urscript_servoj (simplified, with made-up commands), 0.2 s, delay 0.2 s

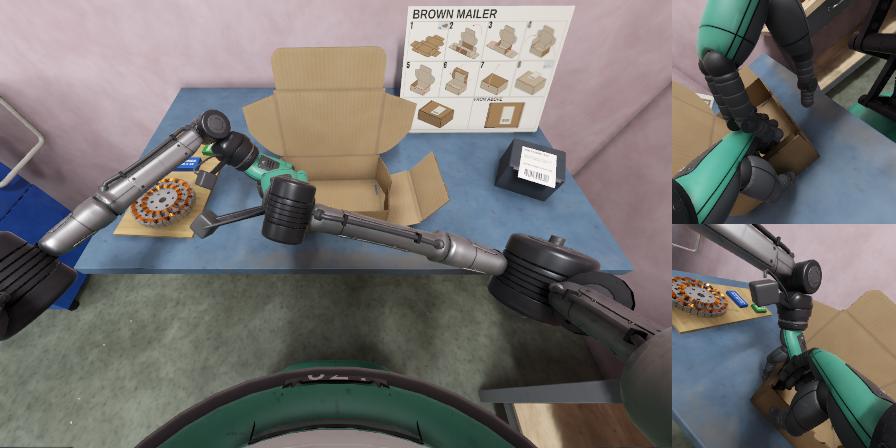R joints 49 14 -73 112 5 -88 64, 415 105 918, 17 5 -98, 95 26 18, 37, tips 15 20 124, 21 74 125, 4 70 125, -13 73 121, -28 77 109. L joints 48 37 -50 83 88 -76 -65, 476 119 846, -3 0 -100, 7 100 0, 3, tips 16 -35 123, 22 -54 125, 5 -53 125, -12 -51 121, -27 -50 109. Torso joints 292. Base. Head 0 52. Camera 105 -1 1335, 56 0 -83, 0 -100 0
right: servoj([0.8512, 0.2369, -1.2818, 1.9614, 0.0933, -1.5337, 1.1124])
right: rq_move(156)
right: set_thumb([0.015, 0.020, 0.124])
right: set_index([0.021, 0.074, 0.125])
right: set_middle([0.004, 0.070, 0.125])
right: set_ring([-0.013, 0.073, 0.121])
right: set_little([-0.028, 0.077, 0.109])
left: servoj([0.8368, 0.6410, -0.8769, 1.4414, 1.5317, -1.3345, -1.1273])
left: rq_move(247)
left: set_thumb([0.016, -0.035, 0.123])
left: set_index([0.022, -0.054, 0.125])
left: set_middle([0.005, -0.053, 0.125])
left: set_ring([-0.012, -0.051, 0.121])
left: set_little([-0.027, -0.050, 0.109])
set_torso([0.292])
set_base([0.000, 0.000, 0.0000])
set_head([0.0000, 0.9059])

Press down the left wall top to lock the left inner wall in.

right: servoj([0.8328, 0.2455, -1.2788, 1.9116, 0.1210, -1.4852, 1.0987])
right: rq_move(136)
right: set_middle([0.003, 0.086, 0.127])
right: set_ring([-0.011, 0.078, 0.122])
left: servoj([0.8291, 0.6526, -0.8762, 1.4708, 1.5213, -1.3190, -1.1317])
left: rq_move(255)
left: set_thumb([0.018, -0.070, 0.105])
left: set_index([0.019, -0.032, 0.114])
left: set_middle([0.005, -0.045, 0.121])
left: set_ring([-0.012, -0.046, 0.119])
left: set_little([-0.026, -0.050, 0.108])
set_base([0.000, 0.000, -0.0001])
